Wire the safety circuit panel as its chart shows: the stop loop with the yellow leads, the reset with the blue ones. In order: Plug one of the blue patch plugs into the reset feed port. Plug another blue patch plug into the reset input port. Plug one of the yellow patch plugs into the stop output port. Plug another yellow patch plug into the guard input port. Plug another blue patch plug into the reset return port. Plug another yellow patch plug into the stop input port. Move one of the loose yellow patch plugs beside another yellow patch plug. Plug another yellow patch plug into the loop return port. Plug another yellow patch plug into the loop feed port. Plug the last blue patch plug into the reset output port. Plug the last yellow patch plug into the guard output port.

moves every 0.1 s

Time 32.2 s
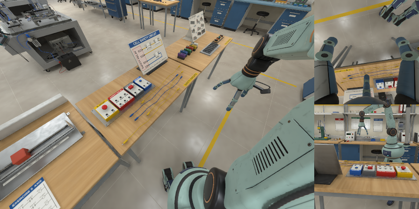C554 R593606340499600499401499486142t500418647i571541647m429541647e557509269

hold
B502499503
B507497512
B514494524
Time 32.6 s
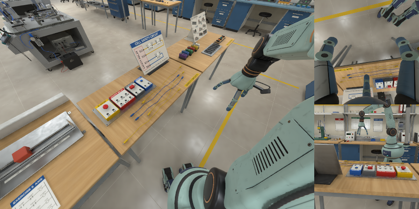C554 R593606340499600500401499486142t500418647i571541647m429541647e557509269

B521490536
B527488546
B532486556
B537484564
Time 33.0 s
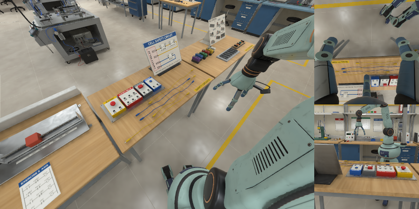C554 R593606340499600500401499486142t500418647i571541647m429541647e557509267

B541483570
B544482575
B545482578
B546482579
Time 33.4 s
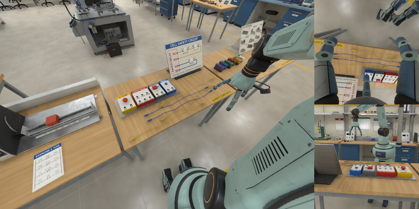C554 R593606340499600499401499486142t500418647i571541647m429541647e557509267

B545482577
B543482573
B540483569
B535485561
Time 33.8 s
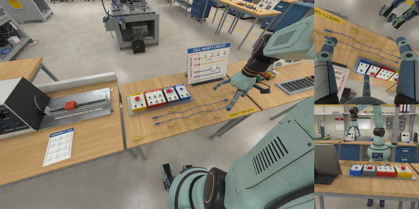C554 R593606340499600499401499486142t500418647i571541647m429541647e556509267

B530487553
B525489543
B519492532
B512495521
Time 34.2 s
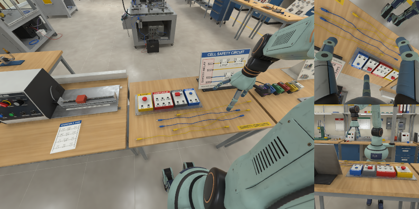C554 R593606340499600499401499486142t500418647i571541647m429541647e557509268

B505498509
hold
hold
hold
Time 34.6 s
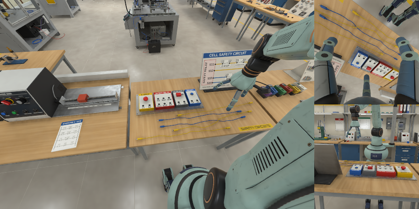C554 R593606340499600499401499486142t500418647i571541647m429541647e557509270

hold
hold
hold
R495502500500506499500t500501500
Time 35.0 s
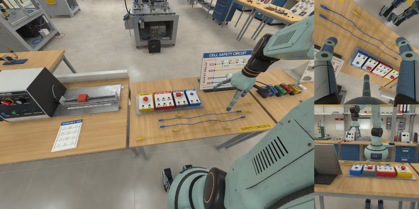C554 R593606340500600499401499487142t500418647i571541647m429541647e557509269

R489504502500512497500t500505502i493496503m507496503
R483506503500517495500t500504500i496498500m504498500
R478507503500522494500t500507502i490495503m510495503
R475508503500526493500t500501499i500500498m500500498
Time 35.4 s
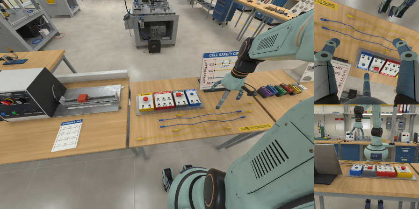C554 R585609341507600498402508516133t500424648i564537649m436537649e555509268

R474510504499528493500t500502499i499499498m501499498
R473510505498528494500
R473510505497528494500t500508499i498499499m502499499
R474510505496529494500t500504500i496498500m504498500
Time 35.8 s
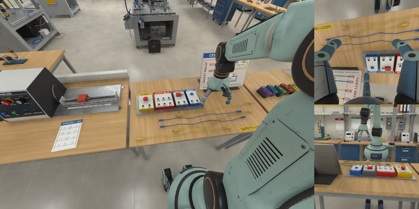C554 R574613343516598489418519554128t500429647i563536647m437536647e552510272

R474510504495529495500t500509500i495497500m505497500
R474510505495529495500t500502500i496497500m504497500
R474510505494529495500t500507500i496497500m504497500
R474510505494529496500t500506500i495497500m505497500
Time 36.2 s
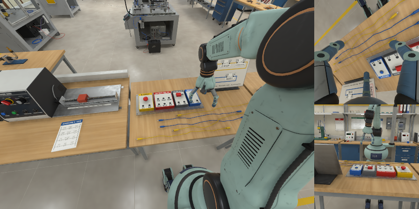C554 R562617344516595474450531581116t500435647i558533647m442533647e550515283

R474511504494529498500t500508500i495498500m505498500
R475511504493529499500t500506500i495498500m505498500
R475510504492529499500t500506500i495497500m505498500
R475510505492528499500t500505500i495497500m505497500
